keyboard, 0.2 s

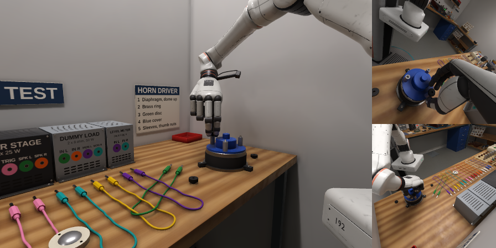R 96 123 726, 0 100 0, -16 0 -99, 32, tips 21 40 177, 34 93 178, 9 93 178, -14 57 94, -30 55 84. Base. Camera 1038, 0 14 99, 100 0 0

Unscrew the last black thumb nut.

> s1 x2 thumb 0 2 0 index 0 -1 0 middle 0 -1 0
